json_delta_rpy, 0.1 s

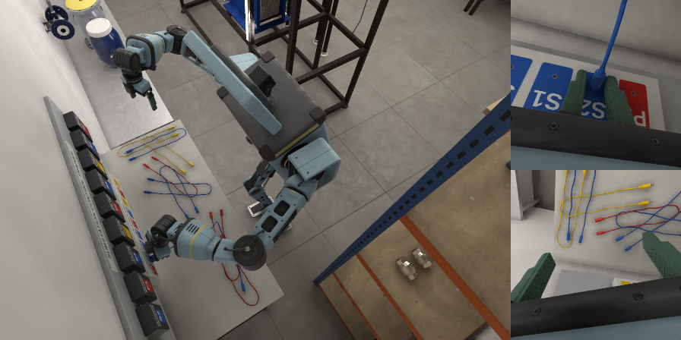R 417 -395 1143, 5 3 -100, -43 90 0, 110. L 659 146 939, 49 -1 -87, -1 100 -1, 24. Base. Camera 451 581 2128, -24 -41 -88, -86 51 -1

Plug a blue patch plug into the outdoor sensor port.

{"left": {"position": {"x": -1.9, "y": 0.5, "z": 3.0}}, "base": {"forward": -0.3, "left": 0.0, "turn_left": 0.0}}
